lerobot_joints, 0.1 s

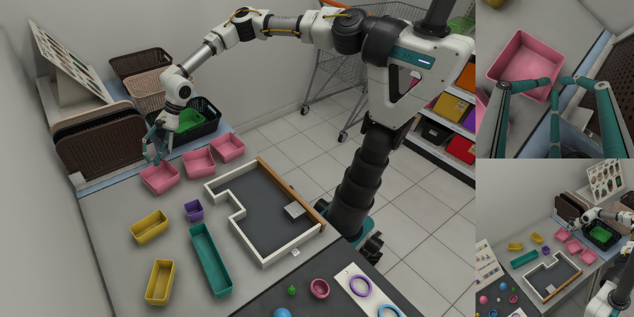R joints 60 79 -79 77 -88 35 -96, 617 -551 59, 56 2 -83, 4 -100 0, 19, tips 0 -16 200, 14 8 200, -14 8 200. Torso joints 391. Base. Camera 901 223 829, -48 -52 -70, -73 68 0
{"j1.pos": 59.6, "j2.pos": 78.7, "j3.pos": -79.1, "j4.pos": 77.1, "j5.pos": -88.1, "j6.pos": 35.1, "j7.pos": -96.2, "grip.pos": 11, "thumb_x.pos": 0.0, "thumb_y.pos": -15.5, "thumb_z.pos": 199.6, "index_x.pos": 13.7, "index_y.pos": 8.1, "index_z.pos": 199.6, "middle_x.pos": -13.6, "middle_y.pos": 8.1, "middle_z.pos": 199.6, "t1.pos": 390.9, "forward.pos": 0.0, "left.pos": 0.0, "turn_left.pos": 0.0}

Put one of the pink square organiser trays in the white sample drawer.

{"j1.pos": 57.9, "j2.pos": 77.5, "j3.pos": -79.6, "j4.pos": 75.6, "j5.pos": -87.9, "j6.pos": 32.9, "j7.pos": -96.4, "grip.pos": 11, "thumb_x.pos": 0.0, "thumb_y.pos": -14.9, "thumb_z.pos": 199.5, "index_x.pos": 14.2, "index_y.pos": 8.6, "index_z.pos": 199.7, "middle_x.pos": -14.1, "middle_y.pos": 8.6, "middle_z.pos": 199.7, "t1.pos": 391.0, "forward.pos": 0.0, "left.pos": 0.0, "turn_left.pos": 0.0}
